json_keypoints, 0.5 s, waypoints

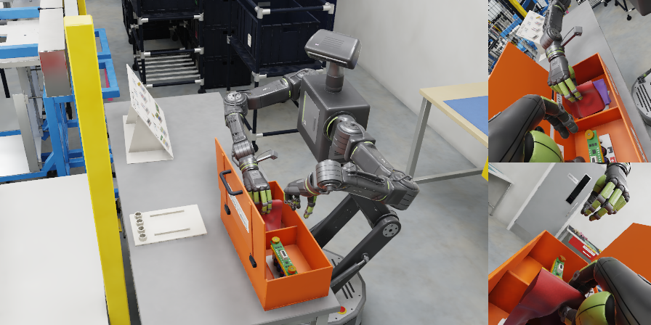R 352 317 132, -4 46 -89, -9 88 47, 0, tips 16 42 123, 23 57 124, 5 57 124, -10 43 56, -22 42 51. L 293 491 261, 0 0 -100, -37 93 0, 31, tips 15 -24 125, 24 -69 125, 6 -70 125, -10 -40 67, -22 -39 59. Base. Camera 775 1671 1257, -21 -81 -55, -97 23 3
{"right": {"points": [357.1, 261.0, 237.9, 353.0, 307.6, 126.9, 351.3, 325.5, 136.4], "thumb": [16.0, 41.8, 122.7], "index": [23.2, 57.5, 124.5], "middle": [5.4, 56.9, 124.2], "ring": [-9.8, 43.2, 56.1], "little": [-22.1, 41.6, 50.7]}, "left": {"points": [293.0, 491.4, 380.6, 283.2, 514.7, 260.6, 301.9, 467.5, 260.6], "thumb": [15.0, -23.8, 124.5], "index": [23.9, -69.3, 124.9], "middle": [6.2, -70.0, 125.4], "ring": [-9.9, -40.1, 66.6], "little": [-21.5, -38.7, 59.3]}, "base": [0.0, 0.0, 0.000]}

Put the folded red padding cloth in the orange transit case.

{"right": {"points": [358.5, 249.6, 223.6, 353.9, 297.6, 113.2, 352.2, 315.1, 122.7], "thumb": [16.9, 56.2, 116.3], "index": [21.8, 49.1, 121.3], "middle": [5.7, 49.4, 120.7], "ring": [-10.7, 43.0, 56.6], "little": [-21.5, 41.6, 51.5]}, "left": {"points": [293.1, 491.4, 380.6, 283.2, 514.8, 260.6, 302.0, 467.3, 260.7], "thumb": [15.1, -24.1, 124.1], "index": [23.9, -69.4, 125.0], "middle": [6.2, -69.7, 125.7], "ring": [-9.9, -40.2, 66.7], "little": [-21.3, -38.7, 59.3]}, "base": [-0.2, 0.1, 0.000]}
